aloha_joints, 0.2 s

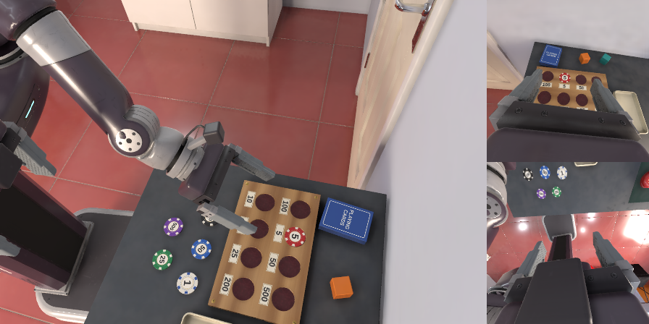R joints -8 -11 15 122 0 54 8, 314 -155 1100, 0 0 -100, 0 -100 0, 94. L joints -30 11 88 39 49 -20 144, 576 -40 929, 81 -17 -56, -20 -98 0, 94. Torso joints 720. Camera 626 -296 1466, -13 52 -85, 99 13 -7
[-0.522, 0.200, 1.541, 0.689, 0.849, -0.356, 2.511, 1.00, -0.137, -0.187, 0.261, 2.125, -0.001, 0.944, 0.137, 1.00, 0.720]

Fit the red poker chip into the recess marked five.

done
